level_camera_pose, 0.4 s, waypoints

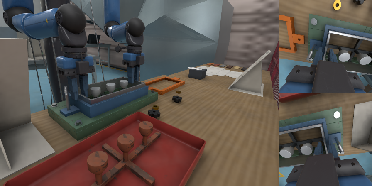R -189 186 446, 0 100 0, -64 0 -77, 24. L -19 186 652, 0 100 1, -64 1 -77, 24. Base. Camera 279, 2 36 93, 100 -5 0
R453547361500600500436500423024 L495546413500600501436501423024 B500500500

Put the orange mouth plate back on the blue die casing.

R453543362 L495543413
